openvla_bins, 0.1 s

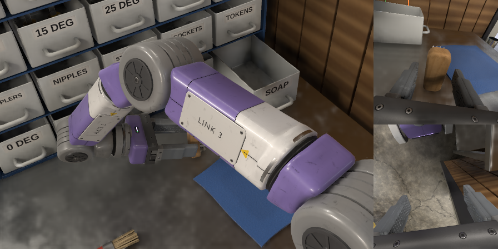R 527 107 578, 7 70 71, -49 -60 64, 94. L -1 28 928, 95 -1 32, 25 67 -70, 60. Camera 729, -7 -70 -71

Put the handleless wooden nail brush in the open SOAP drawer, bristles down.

128 128 128 128 128 128 255 132 128 130 128 128 128 54
